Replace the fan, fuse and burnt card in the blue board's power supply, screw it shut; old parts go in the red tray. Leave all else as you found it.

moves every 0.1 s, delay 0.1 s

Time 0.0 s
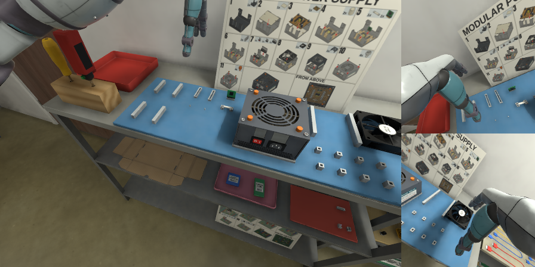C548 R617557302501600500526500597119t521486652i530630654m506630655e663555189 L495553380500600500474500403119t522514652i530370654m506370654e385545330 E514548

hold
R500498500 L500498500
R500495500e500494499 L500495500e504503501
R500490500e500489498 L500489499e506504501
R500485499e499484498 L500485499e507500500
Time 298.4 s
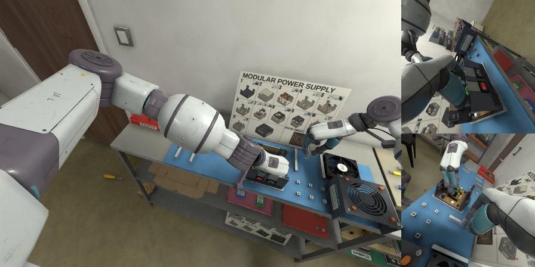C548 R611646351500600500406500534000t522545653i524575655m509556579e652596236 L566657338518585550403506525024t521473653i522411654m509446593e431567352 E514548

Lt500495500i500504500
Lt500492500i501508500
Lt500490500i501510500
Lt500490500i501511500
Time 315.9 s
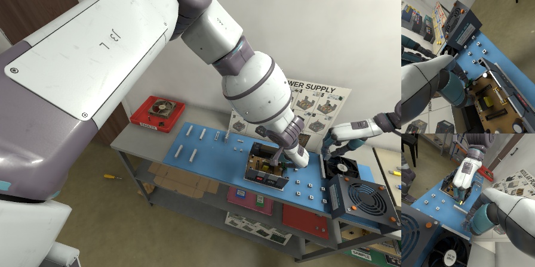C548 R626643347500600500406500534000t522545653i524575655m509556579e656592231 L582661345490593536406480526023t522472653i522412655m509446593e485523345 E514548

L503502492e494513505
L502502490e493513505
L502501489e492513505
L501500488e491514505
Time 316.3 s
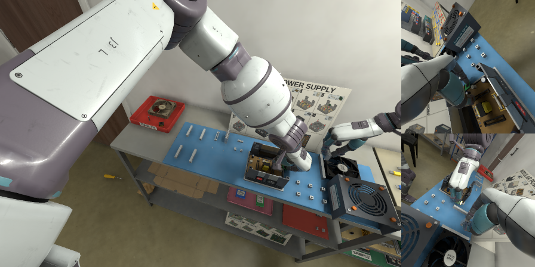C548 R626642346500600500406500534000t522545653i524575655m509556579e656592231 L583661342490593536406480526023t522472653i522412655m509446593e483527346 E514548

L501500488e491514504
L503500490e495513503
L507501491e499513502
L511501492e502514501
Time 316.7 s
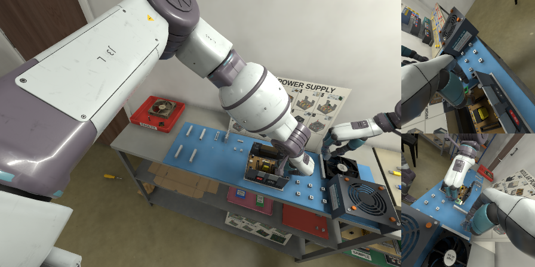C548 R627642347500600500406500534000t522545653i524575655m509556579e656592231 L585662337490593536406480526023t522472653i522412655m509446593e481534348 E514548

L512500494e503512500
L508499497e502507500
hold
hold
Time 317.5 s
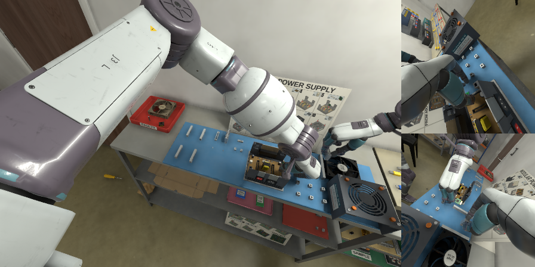C548 R626642347500600500406500534000t522545653i524575655m509556579e656592231 L588661335490593536406480526023t522472653i522412655m509446593e480537349 E514548

L484493519496504499500e468510508
L481498523495504499500e466515508
L483499522495504500500e468517507
L488501517e475517505
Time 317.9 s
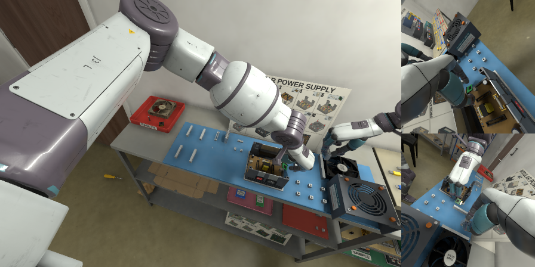C548 R626642347500600500406500534000t522545653i524575655m509556579e656592231 L582657343493595531407483532023t522472653i522412655m509446593e465543353 E514548

L492504510498501500500e484516502
L496507505e490517501
L498507504e493516500
L499506501e497511500
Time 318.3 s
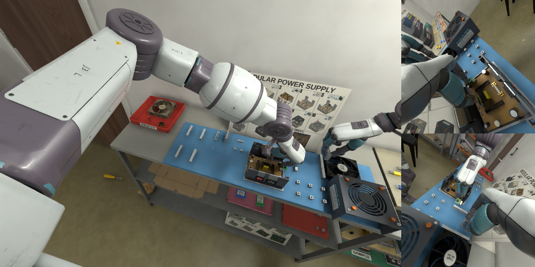C548 R626642347500600501406500534000t522545653i524575655m509556579e656592231 L579658347494595529408484534023t522473653i522412655m509446593e460548354 E514548

Le499504500
hold
hold
hold
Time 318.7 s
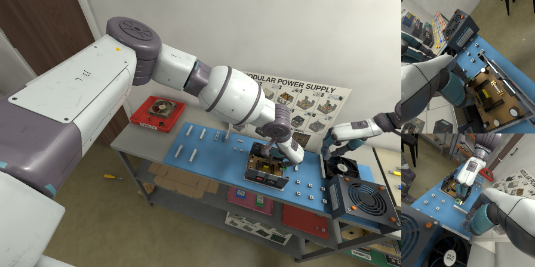C548 R626643347500600500406500534000t522545653i524575655m509556579e656592231 L579660347494595529408483534023t522473653i522412655m509446593e459551354 E514548

hold
hold
L500501500
L501503500
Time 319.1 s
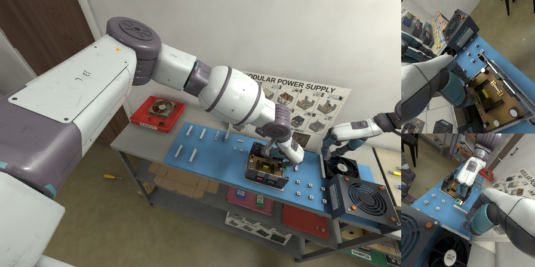C548 R626642347500600500406500534000t522545653i524575655m509556579e656592231 L579660347494595529408483534023t522473653i522412655m509446593e459551354 E514548

L501504500
L501503499
L501502499i500498500
L502502499
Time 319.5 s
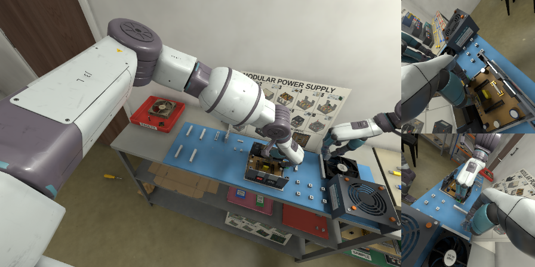C548 R626642347500600500406500534000t522545653i524575655m509556579e656592231 L579661347494595529407484534022t522473653i522414654m509446593e460551354 E514548

L503502499
L503501499i500496501
L503501499i499495501
L503502499
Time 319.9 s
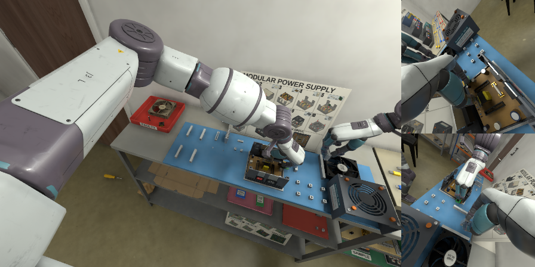C548 R626643347500600500406500534000t522545653i524575655m509556579e656592231 L580661347494596529407484534022t522472653i523414654m509446593e461552354 E514548

L504502499
L503501499
L503500499
L503500499i500501500
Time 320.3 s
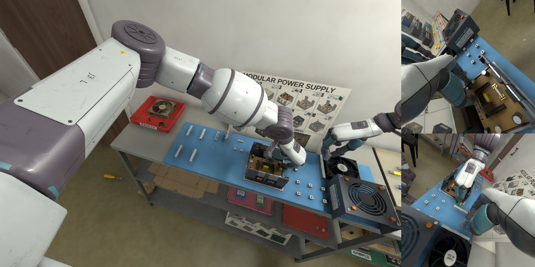C548 R626643347500600500406500534000t522545653i524575655m509556579e656592231 L581661346494596529408484534024t522472653i522410655m509446593e462552353 E514548

L503500499
L503501498
L503501499
L503502498
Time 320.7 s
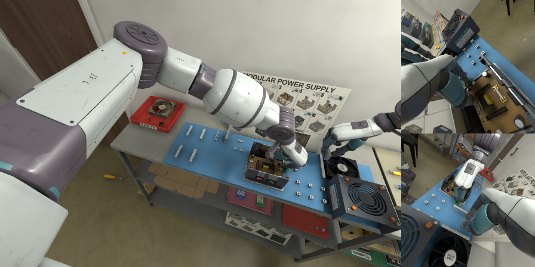C548 R626642347500600500406500534000t522545653i524575655m509556579e656592231 L582661346494595529408483534023t522472653i522411655m509446593e463553353 E514548

L502502499
hold
L500501500
hold
hold
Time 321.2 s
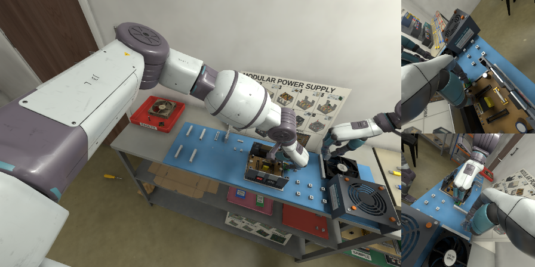C548 R626642347500600500406500534000t522545653i524575655m509556579e656592231 L583662345494595529408484534023t522472653i522412655m509446593e463553353 E514548

L500491500
L500482500t500502501i500498500
L501479501500496500500
L501487500500492499500t500502500
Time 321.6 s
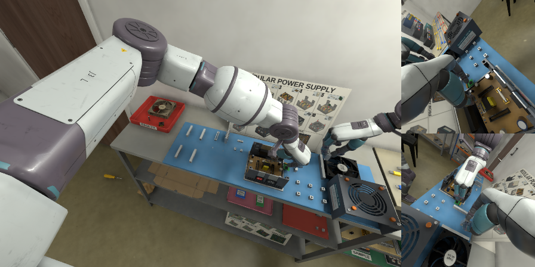C548 R626642347500600501406500534000t522545653i524575655m509556579e656592231 L583656345493595529407484533025t521474654i522410655m509446593e462550353 E514548

L503494499500487498500
L504498500500483497500
L505500500499480497500e501510499
L504502500499480497500
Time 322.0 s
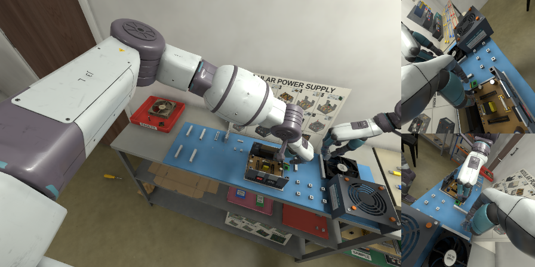C548 R626643347500600500406500534000t522545653i524575655m509556579e656592231 L584655345491596527402486515026t521475653i522410655m509446593e462551353 E514548

L505500499500480497500
L504501499500481497500
L505501500500481497500
L505501501500480497500
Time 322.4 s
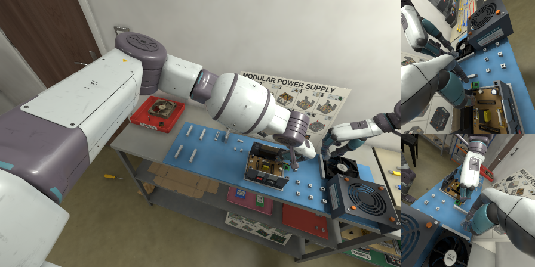C548 R626643347500600500406500534000t522545653i524575655m509556579e656592231 L586655345487597522402491483027t521475653i522410655m509446593e462559353 E514548

L504502499500480497500e507515498
L504501499500480497500e508513498
L504500500500481497500e509513497
L504500500500481497500e510513496
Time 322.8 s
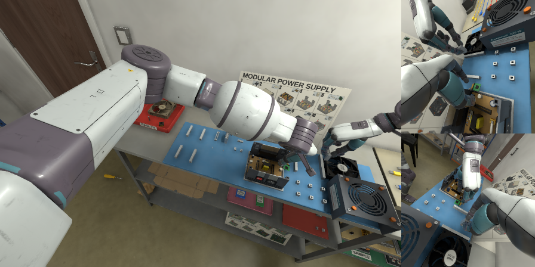C548 R626642347500600500406500534000t522545653i524575655m509556579e656592231 L588655345486598517410495456027t521475653i522410655m509446593e465565351 E514548

L504501499500480497500e512513495
L504502499500480498500
L504501500500480498500
L505501499500481498500
